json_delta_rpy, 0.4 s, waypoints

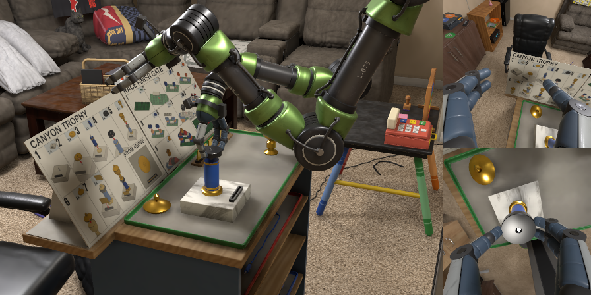R 540 93 974, 0 0 -100, -16 -99 0, 50, tips 0 -32 145, 12 35 146, -12 34 147. L 648 320 1229, 81 14 -57, 17 -98 0, 87, tips 0 53 146, 12 -51 147, -12 -52 147. Base. Camera -16 1388 1614, 34 -84 -41, -93 -37 -1

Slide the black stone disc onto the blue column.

{"right": {"position": {"x": 0.0, "y": 0.3, "z": -15.3}, "grip": 0.28, "thumb": {"thumb_x": 0.0, "thumb_y": 15.1, "thumb_z": -3.3}, "index": {"index_x": 0.0, "index_y": -13.4, "index_z": -2.2}, "middle": {"middle_x": 0.0, "middle_y": -13.6, "middle_z": -2.2}}, "left": {"position": {"x": 0.0, "y": 0.1, "z": 0.0}, "thumb": {"thumb_x": 0.0, "thumb_y": 0.3, "thumb_z": 0.0}, "index": {"index_x": 0.0, "index_y": -0.4, "index_z": 0.0}, "middle": {"middle_x": 0.0, "middle_y": -0.4, "middle_z": 0.0}}, "base": {"forward": -0.1, "left": 0.1, "turn_left": 0.0}}
